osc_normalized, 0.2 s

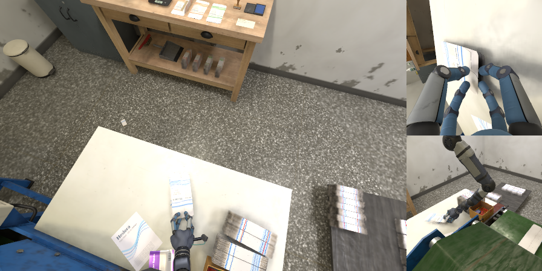R 126 76 786, 62 38 -69, -79 35 -51, 30, tips 0 -23 147, 23 0 147, 0 23 146, -24 0 146. Base. Camera 252 22 1636, 33 14 -93, 39 -92 0

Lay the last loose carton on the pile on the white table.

[-0.077, -0.045, -0.001, -0.024, 0.021, 0.000, 0.61, 0.000, 0.000, 0.000, 0.000, 0.000, 0.000, 0.000, 0.000, 0.000, 0.000, 0.000, 0.000, 0.000, 0.000, 0.000]
